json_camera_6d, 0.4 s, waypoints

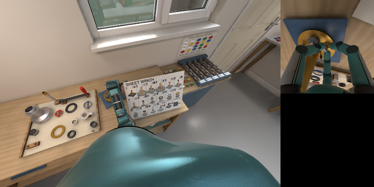R -202 10 773, -17 50 85, 4 86 -50, 14, tips 0 -15 152, 14 8 151, -13 7 151. Base. Camera 704, 0 -56 -83
{"arm": {"position": [-0.202, 0.010, 0.773], "rotation": [0.985, 0.049, 0.166, 0.041, 0.865, -0.501], "gripper": 0.014, "thumb": [0.000, -0.015, 0.152], "index": [0.014, 0.008, 0.151], "middle": [-0.013, 0.007, 0.151]}, "base": [0.000, 0.000, 0.000]}

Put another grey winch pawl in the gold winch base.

{"arm": {"position": [-0.203, 0.013, 0.776], "rotation": [0.985, 0.048, 0.165, 0.042, 0.864, -0.501], "gripper": 0.000, "thumb": [0.000, -0.008, 0.148], "index": [0.014, 0.008, 0.151], "middle": [-0.004, 0.002, 0.146]}, "base": [0.000, 0.000, 0.000]}
